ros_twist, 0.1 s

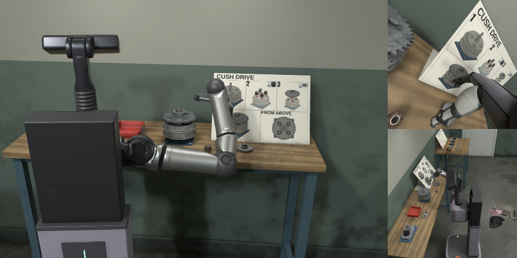R 352 -470 933, 0 -1 -100, 84 -55 0, 78, tips 13 -6 105, 20 85 105, 6 85 105, -8 34 56. Base. Camera -1062 -283 1515, 92 -4 -39, -4 -100 1

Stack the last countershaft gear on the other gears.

twist: {linear: {x: -0.041, y: -0.194, z: -0.105}, angular: {x: 0.02, y: -0.02, z: -0.18}}
gripper: {position: 0.079}
thumb: {thumb_x: 0.000, thumb_y: 0.000, thumb_z: 0.000}
index: {index_x: 0.000, index_y: 0.000, index_z: 0.000}
middle: {middle_x: 0.000, middle_y: 0.000, middle_z: 0.000}
ring: {ring_x: 0.000, ring_y: 0.000, ring_z: 0.000}
cmd_vel: {linear: {x: 0.000, y: 0.000}, angular: {z: 0.00}}
